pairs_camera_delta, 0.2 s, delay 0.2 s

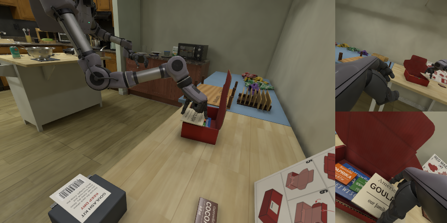R 122 14 666, -7 90 43, 93 21 -29, 65, tips 15 -10 124, 25 95 127, 5 45 63, -12 43 56, -28 40 51. L -201 -367 1168, 20 83 -52, -97 22 -2, 33, tips 15 -23 124, 23 -71 125, 5 -71 125, -13 -71 122, -33 -72 109. Base. Camera 1241, 7 -90 -44

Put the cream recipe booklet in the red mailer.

R: position x=+33 y=-32 z=+71 rotation rx=+0.2 ry=-2.1 rz=-0.8 grip=-15 thumb thumb_x=+0 thumb_y=+14 thumb_z=+3 index index_x=-1 index_y=-9 index_z=+1 middle middle_x=+0 middle_y=+0 middle_z=+0 ring ring_x=+0 ring_y=+0 ring_z=+0 little little_x=+0 little_y=+0 little_z=+0 | L: position x=+0 y=+0 z=+0 grip=+1 thumb thumb_x=+0 thumb_y=+0 thumb_z=+0 index index_x=+0 index_y=+0 index_z=+0 ring ring_x=+0 ring_y=+0 ring_z=+0 little little_x=+0 little_y=+0 little_z=+0 | base forward=+0 left=+0 turn_left=+0.0
